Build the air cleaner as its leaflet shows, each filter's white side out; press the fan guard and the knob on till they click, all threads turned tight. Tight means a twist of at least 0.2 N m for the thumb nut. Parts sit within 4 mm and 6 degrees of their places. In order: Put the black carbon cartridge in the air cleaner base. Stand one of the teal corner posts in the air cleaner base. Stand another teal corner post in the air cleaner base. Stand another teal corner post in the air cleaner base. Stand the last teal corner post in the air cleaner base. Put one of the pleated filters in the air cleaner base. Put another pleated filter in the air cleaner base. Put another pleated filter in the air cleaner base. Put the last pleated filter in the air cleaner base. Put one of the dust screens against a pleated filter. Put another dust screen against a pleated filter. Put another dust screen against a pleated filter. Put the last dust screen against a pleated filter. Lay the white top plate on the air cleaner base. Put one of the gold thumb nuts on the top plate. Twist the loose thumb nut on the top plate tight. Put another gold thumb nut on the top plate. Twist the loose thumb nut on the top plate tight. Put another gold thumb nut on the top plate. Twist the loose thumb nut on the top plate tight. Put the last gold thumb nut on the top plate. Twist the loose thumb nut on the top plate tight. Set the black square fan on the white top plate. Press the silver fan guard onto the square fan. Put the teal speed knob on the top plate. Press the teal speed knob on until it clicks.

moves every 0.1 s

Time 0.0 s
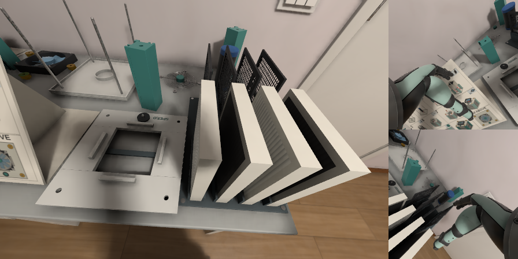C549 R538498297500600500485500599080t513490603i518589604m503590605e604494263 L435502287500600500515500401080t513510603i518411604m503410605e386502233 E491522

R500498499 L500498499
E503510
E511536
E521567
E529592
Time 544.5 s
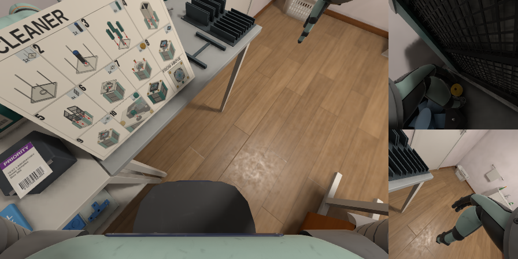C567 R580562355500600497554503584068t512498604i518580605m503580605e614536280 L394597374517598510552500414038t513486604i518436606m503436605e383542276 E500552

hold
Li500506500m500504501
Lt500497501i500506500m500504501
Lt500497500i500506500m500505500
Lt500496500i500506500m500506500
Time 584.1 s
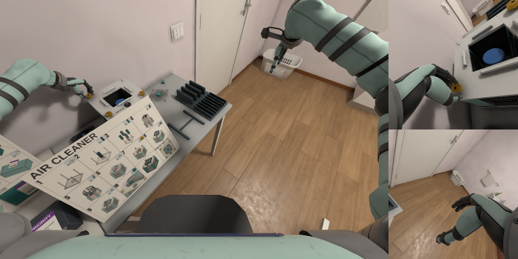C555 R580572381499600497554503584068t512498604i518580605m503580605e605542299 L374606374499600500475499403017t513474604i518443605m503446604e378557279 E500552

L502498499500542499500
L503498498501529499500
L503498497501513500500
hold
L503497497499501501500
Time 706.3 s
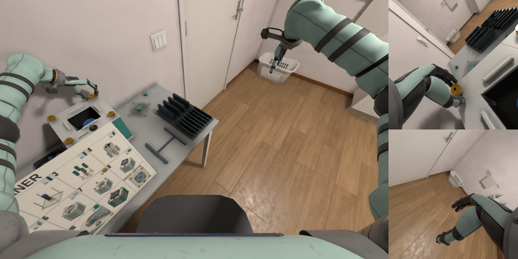C555 R580572382499600497554503584068t512498604i518580605m503580605e605542299 L377606375500600500440500420034t512484605i518437606m503437605e387558290 E500552

L500498498500493500500m500501500
L501498498500478500500
L501498498500465500500
L501497498500457500500e481483478
L502498498501453500500
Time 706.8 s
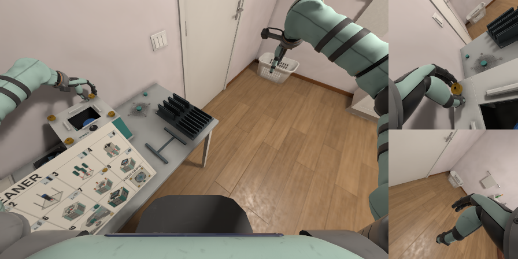C555 R580572381499600497554503584068t512498604i518580605m503580605e605542299 L377606374500600499475499403034t512484604i518437606m503438605e379555280 E500552

L503498499501452500500
L502498500501452499500
L501498500501451500500
L500497500500451501500
L500497499500451501500
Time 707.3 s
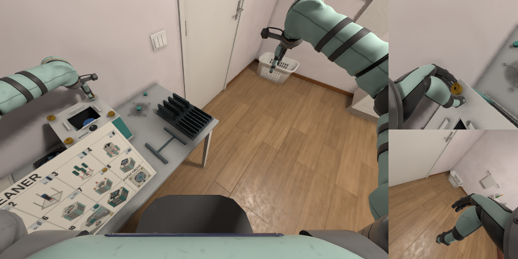C555 R580572382499600497554503584068t512498604i518580605m503580605e605542299 L377606375501600500562500421034t512484604i518437606m503438605e381550284 E500552

L501498499500450501500
L501498499499450500500
L502498499499453500500
L502498498499458501500
L502498498499469501500
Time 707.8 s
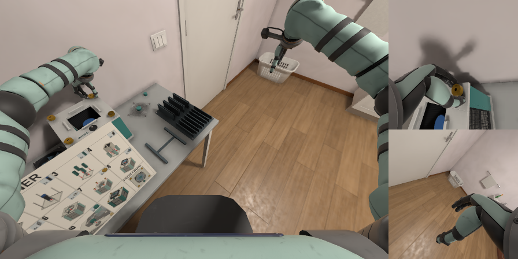C555 R580572381499600497554503584068t512498604i518580605m503580605e605542299 L377606375501600501600499500034t512484604i518437606m503438605e399553301 E500552

L502498497499485501500
L502499496499496500500
hold
hold
hold
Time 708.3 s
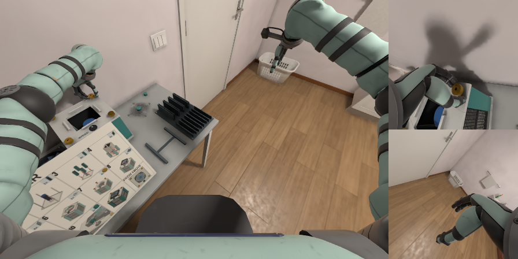C555 R580572381499600497554503584068t512498604i518580605m503580605e605542299 L377606375500600500598500521034t512484604i518437606m503438605e405553304 E500552

Lt500498500i500503500m500502500
Lt500495500i500506500m500505500
Li500506500
Lt500495500i500506500m500505500
Lt500496500i500505500m500505500
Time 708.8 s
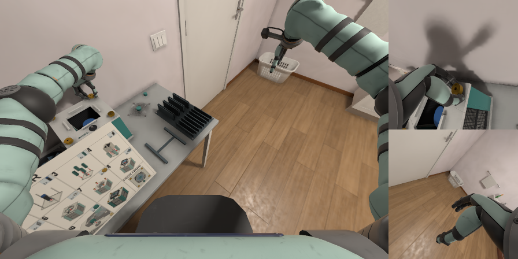C555 R580572381499600497554503584068t512498604i518580605m503580605e605542299 L377606375500600500598500521025t512480604i518443606m503442605e405553304 E500552

Lt500496500i500501499
Lt501495498i500505498m500500499
Lt501487496i500510497m501502499
Lt502481494i499515496m501504498
hold
L500499498500502500500t502482494i499515495m500504499
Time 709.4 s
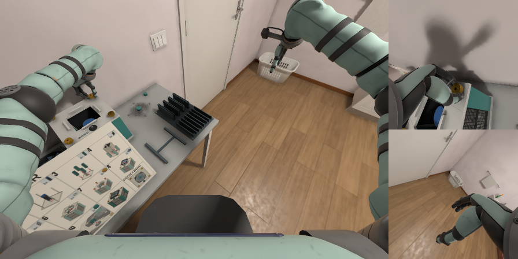C555 R580572381499600497554503584068t512498604i518580605m503580605e605542299 L377606375500600500598500520017t512476604i517445606m504447604e405553304 E500552

L500499498500514500500m500504499
L500499498500529500500e465494477
L500499497500540500500
L500499497500546499500
L500499498500548499500
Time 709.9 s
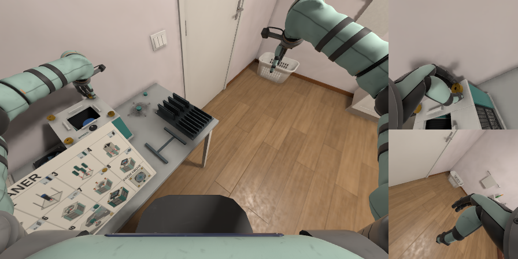C555 R580572381499600497554503584068t512498604i518580605m503580605e605542299 L377606374500600500594500465017t513475604i518445605m504447604e388551292 E500552

L501499498500549499500
L501499498500550499500
L501499498500550499500
L501499498500549499500
L501499498501549499500
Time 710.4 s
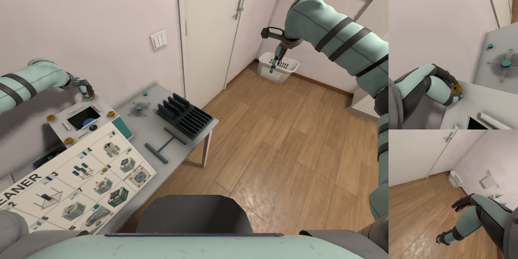C555 R580572381499600497554503584068t512498604i518580605m503580605e605542299 L377606374500600499518499402017t513475604i518444606m503446605e378551279 E500552

L501499498501549499500
L501499498500549499500i499517495m500506498
L501498498500545499500
L501499498501538500500
L502499498501523500500
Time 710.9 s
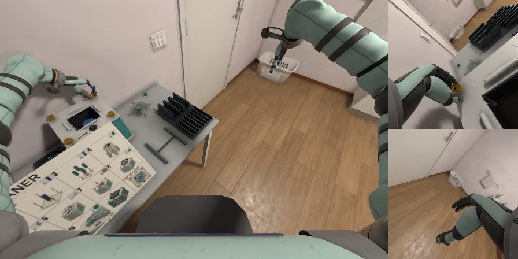C555 R580572381499600497554503584068t512498604i518580605m503580605e605542299 L377606374500600500442501418017t513475604i517444606m503447604e385558287 E500552

L502499497500508500500
Lt502485495i500515495m501504498
Li501514495
Lt502488497i500512497m500503499
Lt501495499i500504499m500502500
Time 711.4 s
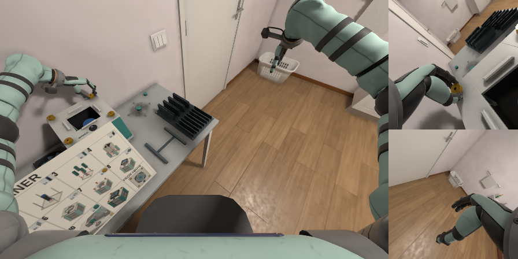C555 R580572381499600497554503584068t512498604i518580605m503580605e605542299 L377606374501600500439501420017t512475604i518445606m503446604e387558290 E500552

L502498497t501500500i499500500m499500500
Lt501501500i499499500m500499500
Lt501502500i499498500m500499500
Lt501502500i500498500m500498500
Lt500505500i500494500m500495500
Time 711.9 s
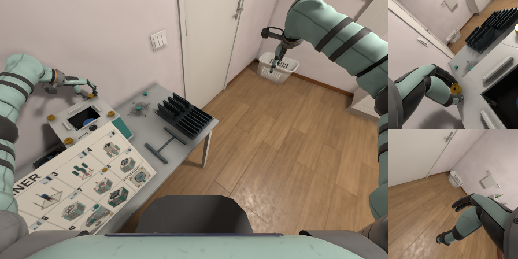C555 R580572381499600497554503584068t512498604i518580605m503580605e605542299 L377606374500600500440500420023t512478604i517441606m503444605e387558290 E500552

Lt500506500m501492500
Li501497499m501494500
hold
hold
hold
L501498498500498500500
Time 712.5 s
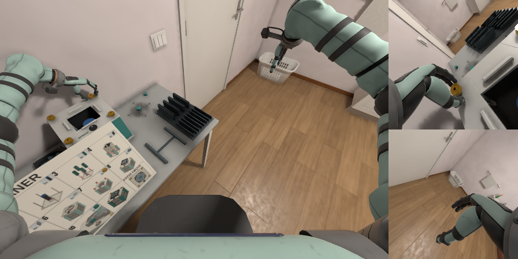C555 R580572381499600497554503584068t512498604i518580605m503580605e605542299 L377606374500600500440500420034t512484604i518437605m504437605e387558290 E500552

L500498499500486500500
L500498499500472501500
L501498497500461500500e477486474
L502498497501455500500
L502498498501453500500
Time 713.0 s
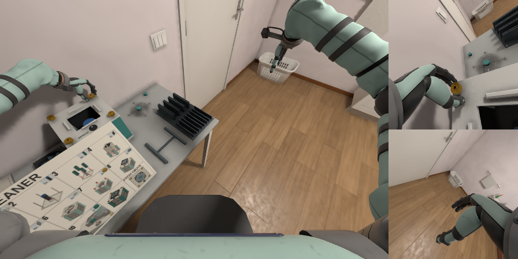C555 R580572381499600497554503584068t512498604i518580605m503580605e605542299 L377606374499600499492499400034t512484604i518437605m504437605e378552279 E500552

L502497499501452499500
L502498500500452499500
L501498500500452500500
L500497500500451501500
L500497500500451501500
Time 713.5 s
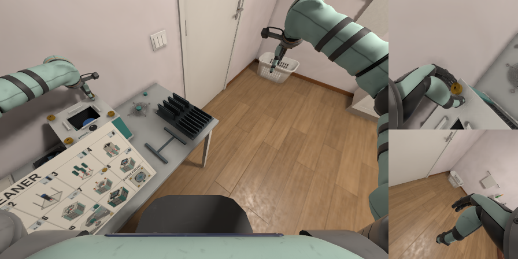C555 R580572382499600497554503584068t512498604i518580605m503580605e605542299 L377606374501600500574499432034t512484604i518437605m504437605e382549285 E500552

L500498499500451501500
L501498498499452501500
L502498498499456501500
L502498499499463501500
L502498498499477501500m500501500
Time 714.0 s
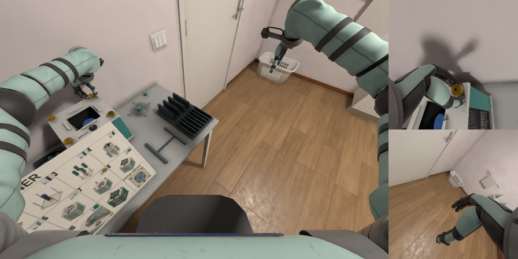C555 R580572381499600497554503584068t512498604i518580605m503580605e605542299 L377606375500600501600500509034t512484604i518437605m504437605e400552301 E500552

L502498497499491500500
hold
hold
hold
hold
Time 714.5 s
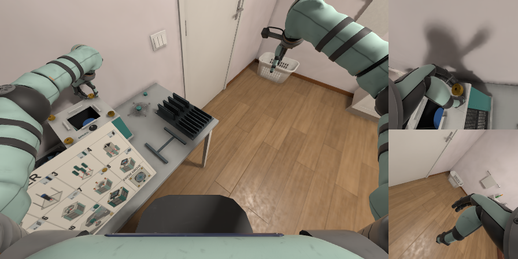C555 R580572381499600497554503584068t512498604i518580605m503580605e605542299 L377606375500600500598500517034t512484604i518437605m504438605e404552304 E500552

Lt501496500i500504500m500504500
Lt501491500i500509500
Lt501496500i500504500m500504500
Lt500497500i500505500m500504500
Lt500502500m500504500
Lt500499500i500501500m500499500
